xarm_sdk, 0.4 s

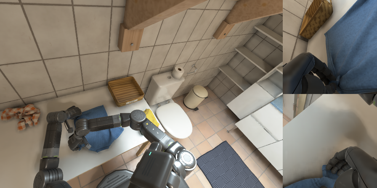R 420 171 24, 1 -34 -94, -3 94 -34, 35, tips 15 22 125, 21 71 125, 4 72 125, -13 73 122, -28 74 110. L 631 148 27, 28 2 -96, -29 96 -7, 0, tips 15 -41 123, 20 -56 125, 4 -54 125, -12 -50 122, -27 -52 110. Base. Camera 82 175 994, 45 -47 -76, -48 -84 23
right.set_servo_cartesian([420.1, 171.2, 24.4, -160.1, 0.1, -178.1])
right.set_gripper_position(308)
right.move_thumb(15.3, 21.8, 124.5)
right.move_index(21.1, 71.4, 125.5)
right.move_middle(3.6, 71.7, 125.5)
right.move_ring(-12.6, 72.6, 121.7)
right.move_little(-27.7, 74.0, 109.7)
left.set_servo_cartesian([631.2, 147.6, 27.4, -176.1, 15.8, -162.2])
left.set_gripper_position(0)
left.move_thumb(15.3, -41.3, 122.8)
left.move_index(20.3, -55.7, 125.3)
left.move_middle(4.0, -53.8, 124.8)
left.move_ring(-12.3, -49.6, 122.0)
left.move_little(-27.2, -51.9, 109.6)
base.move(0.0, 0.0, 0.0)

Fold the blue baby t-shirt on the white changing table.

right.set_servo_cartesian([420.6, 176.6, 24.2, -160.1, 0.1, -178.1])
right.set_gripper_position(313)
right.move_thumb(15.5, 21.8, 124.5)
right.move_index(21.1, 72.1, 125.6)
right.move_middle(3.7, 71.9, 125.5)
right.move_ring(-12.6, 72.7, 121.7)
right.move_little(-27.6, 73.3, 109.7)
left.set_servo_cartesian([631.4, 147.8, 27.3, -176.2, 15.8, -162.2])
left.set_gripper_position(1)
left.move_thumb(16.2, -49.4, 119.7)
left.move_index(20.4, -48.8, 123.3)
left.move_middle(4.3, -52.6, 123.9)
left.move_ring(-12.3, -50.0, 122.0)
left.move_little(-27.1, -51.8, 109.6)
